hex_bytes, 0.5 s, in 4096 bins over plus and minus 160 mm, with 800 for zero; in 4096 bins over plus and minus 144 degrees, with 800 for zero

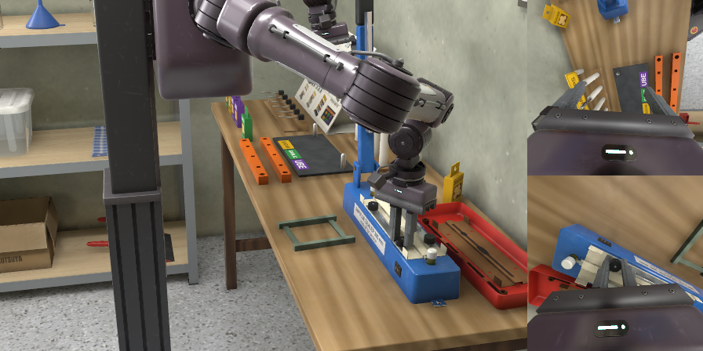R 267 643 1228, 0 100 0, -70 0 71, 21. L 173 446 1744, 21 98 -7, -97 22 7, 110. Base. Camera 726, 0 38 92, 100 1 0

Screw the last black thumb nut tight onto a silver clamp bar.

7F57FF802800803807B607FE7FD803800800800000800800800
